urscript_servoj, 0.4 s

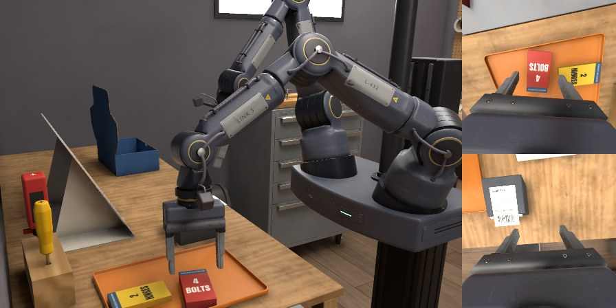R joints -19 8 -29 131 -32 22 15, 387 -272 160, 34 0 -94, 0 -100 0, 85. L joints -37 72 -47 67 20 57 78, 596 92 68, 4 13 -99, 97 -26 0, 82. Torso joints 584. Base. Camera 901 778 494, -47 -84 -26, -88 48 1
servoj([-0.3254, 0.1387, -0.5004, 2.2791, -0.5598, 0.3844, 0.2637]) # right
rq_move(58) # right
servoj([-0.6428, 1.2563, -0.8228, 1.1615, 0.3538, 1.0011, 1.3641]) # left
rq_move(64) # left
set_torso([0.584])
set_base([0.000, 0.000, 0.0000])

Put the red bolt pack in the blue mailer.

servoj([-0.6330, 1.2787, -0.8130, 1.1647, 0.3596, 0.9736, 1.3647]) # left
set_base([0.000, 0.000, 0.0001])
